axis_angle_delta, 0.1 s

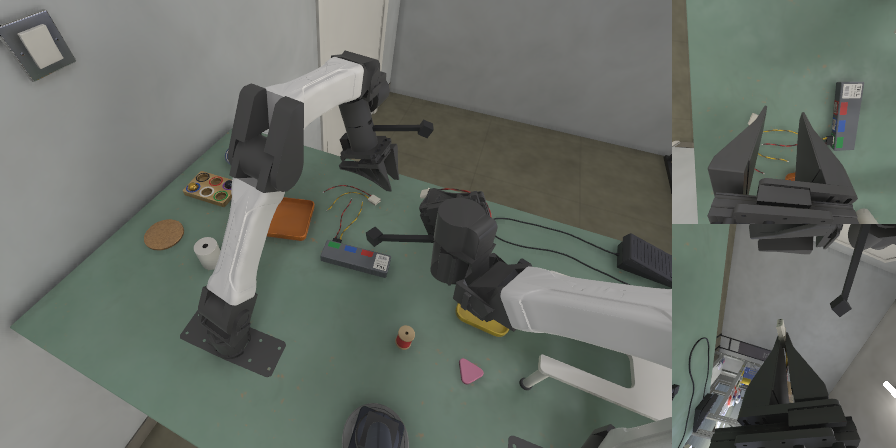R 389 26 989, 99 9 -10, 4 50 86, 5. L 462 115 927, -6 -34 -94, -99 13 2, 40. Camera -89 28 1440, 59 23 -77, 37 -93 0

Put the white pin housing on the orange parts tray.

right position: 0.0 0.0 0.0; gripper: 0.0
left position: 2.0 1.6 -2.3; rotation: 0.84 -0.25 -0.48 8.6
